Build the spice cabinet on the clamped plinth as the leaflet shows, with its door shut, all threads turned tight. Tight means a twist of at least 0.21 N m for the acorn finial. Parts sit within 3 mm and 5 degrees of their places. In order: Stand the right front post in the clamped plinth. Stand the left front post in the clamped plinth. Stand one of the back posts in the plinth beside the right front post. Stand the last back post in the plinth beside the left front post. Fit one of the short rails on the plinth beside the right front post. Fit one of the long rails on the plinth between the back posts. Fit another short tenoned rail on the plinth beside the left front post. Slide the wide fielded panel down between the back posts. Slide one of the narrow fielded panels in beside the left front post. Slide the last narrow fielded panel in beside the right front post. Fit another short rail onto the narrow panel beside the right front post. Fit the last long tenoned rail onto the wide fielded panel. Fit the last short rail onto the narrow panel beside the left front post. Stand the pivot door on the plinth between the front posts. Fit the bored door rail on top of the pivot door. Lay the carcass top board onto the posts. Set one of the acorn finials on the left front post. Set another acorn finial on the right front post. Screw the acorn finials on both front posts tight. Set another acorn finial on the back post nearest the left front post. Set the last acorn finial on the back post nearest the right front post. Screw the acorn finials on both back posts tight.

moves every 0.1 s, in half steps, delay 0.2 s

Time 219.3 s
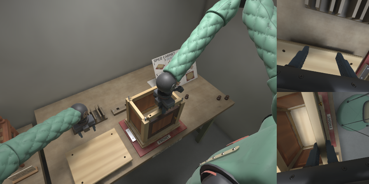C548 R536682377504600503553500415017e618557438 L430726368500600500585500553070e400612260

R503504499498500503500
R503506499498500503500
R504508500497500505500
R506508501
R504508500
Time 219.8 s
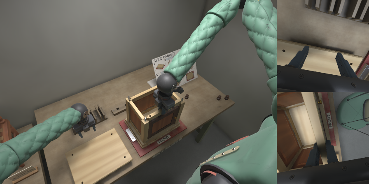C548 R536684377501600501553500415017e619559439 L430726368500600500585500553070e400612260

R503508499
R501508498
R503508499
R504508498
R504508498
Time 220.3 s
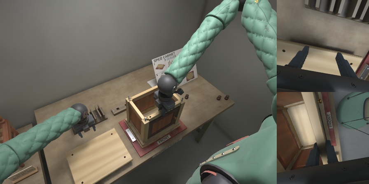C548 R536687377500600500553500415017e620561440 L430726368500600500585500553070e400612260

R503508499
R503508499
R503508499e490508501
R503506499
hold
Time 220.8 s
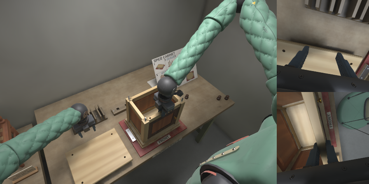C548 R536690377500600500553500415017e618563441 L430726368500600500585500553070e400612260

R503498499
hold
hold
hold
R504498498
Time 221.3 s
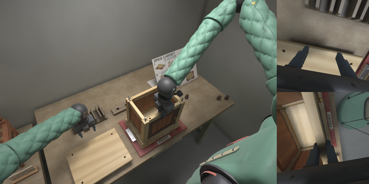C548 R536690378500600500553500415017e618563440 L430726368500600500585500553070e400612260

hold
R504498498500500500517
hold
hold
hold
hold
